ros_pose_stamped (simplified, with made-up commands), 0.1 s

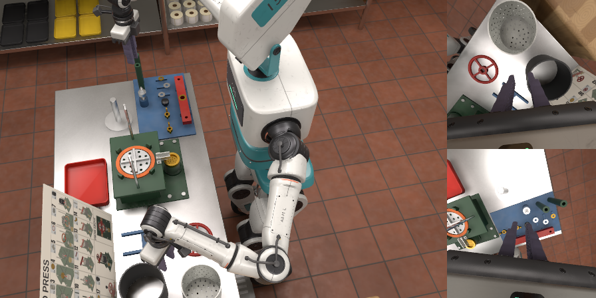R 436 -348 281, -1 0 -100, -48 -88 0, 19. L 430 382 166, -1 0 -100, 65 76 0, 31. Base. Camera 388 879 1409, -13 -56 -82, -98 22 1
right_pose: {position: {x: 0.4355, y: -0.3475, z: 0.2805}, orientation: {x: 0.969, y: -0.245, z: -0.004, w: 0.001}}
right_gripper: {position: 0.0195}
left_pose: {position: {x: 0.4296, y: 0.3823, z: 0.1658}, orientation: {x: -0.345, y: -0.939, z: 0.001, w: 0.003}}
left_gripper: {position: 0.0307}
base: {forward: 0.0000, left: 0.0000, turn_left: 0.000}

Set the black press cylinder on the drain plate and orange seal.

right_pose: {position: {x: 0.4498, y: -0.3874, z: 0.2665}, orientation: {x: 0.969, y: -0.246, z: -0.002, w: 0.003}}
left_pose: {position: {x: 0.4534, y: 0.3762, z: 0.1598}, orientation: {x: -0.406, y: -0.914, z: 0.002, w: -0.001}}
left_gripper: {position: 0.0220}
